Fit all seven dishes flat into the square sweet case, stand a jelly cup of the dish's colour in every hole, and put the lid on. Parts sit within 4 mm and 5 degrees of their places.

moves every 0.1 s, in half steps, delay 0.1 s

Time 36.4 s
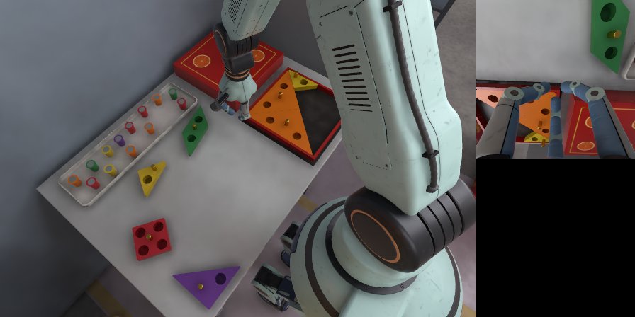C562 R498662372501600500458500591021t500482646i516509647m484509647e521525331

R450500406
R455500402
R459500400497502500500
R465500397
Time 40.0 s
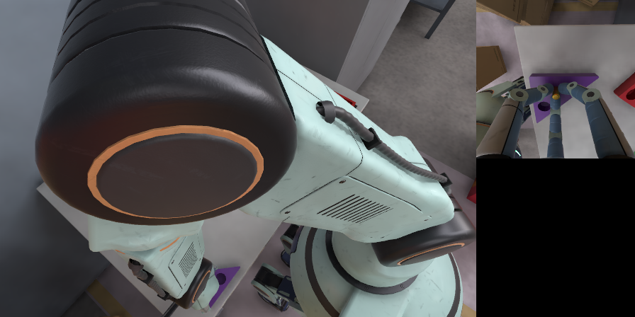C562 R479675262500600499463501593010t500488647i512507647m489506647e493527273

R499502502t500511493i484491489m515492490
R499486502i485491490
R499466504
R499446524500498500500
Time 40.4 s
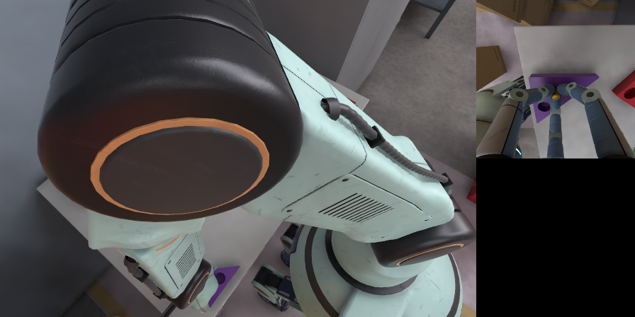C562 R479673262500600500463501593007t500489645i510506645m490505645e494527274

R496436552500496500500
R495450581500490500500
R492472601501484498500
R491488610501476498500
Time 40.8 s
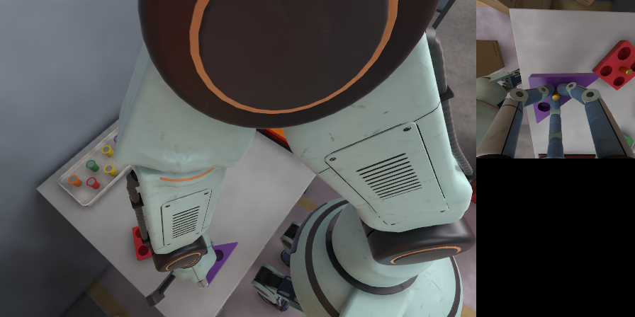C562 R478662276500600499459501591007t500489645i510506645m490505645e505518282

R490496612501472498500
R494500612503470500500
R497500615503470500500
R502500616503470500500
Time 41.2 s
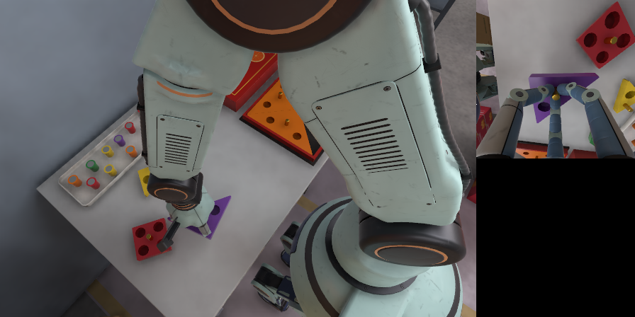C562 R477661299501600499441501581007t500489645i510506645m490505645e507517295

R506500614503470500500
R511500613503470500500
R516500614503468500500
R522500611503468500500
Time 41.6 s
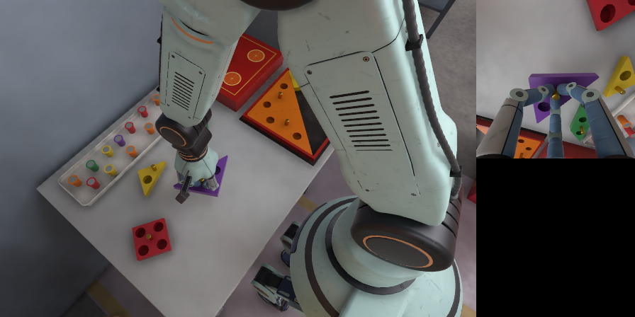C562 R478661324500600499425501566007t500489645i510506645m490505645e510519307

R529500609503470500500
R540500604503470500500
R549502601503470500500
R561500595501470498500
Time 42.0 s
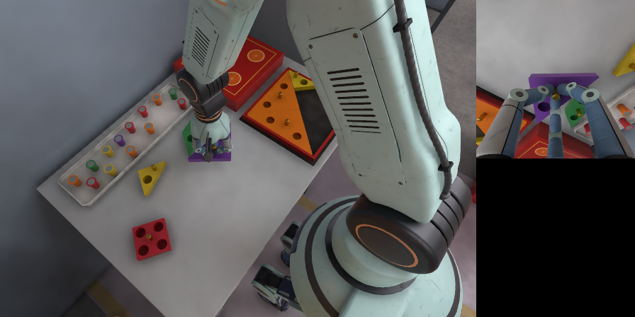C562 R485661347500600499412500547007t500489645i510506645m490505645e514521318

R571500590501470498500
R579502581501470498500
R588502573504470498500
R594500562504470498500
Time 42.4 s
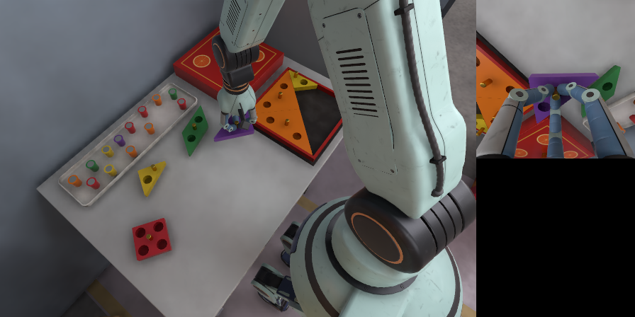C562 R501661365500600498404500527007t500489645i510506645m490505645e521523328

R598500555501470498500
R602500548501470498500
R605502543501470498500
R607502537501470498500
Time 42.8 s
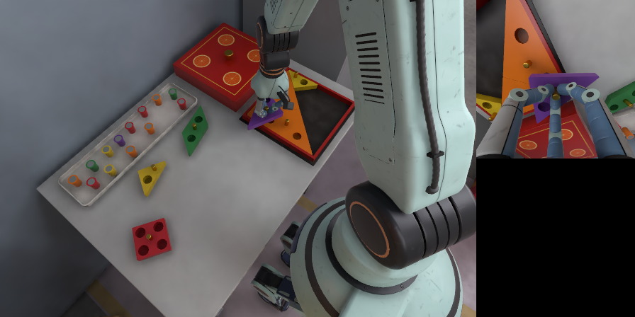C562 R522661376499600499400499505007t500489645i510506645m490505645e531523334

R608502533501470496500
R611500528501470496500
R611500525501470498500
R612502523501470498500
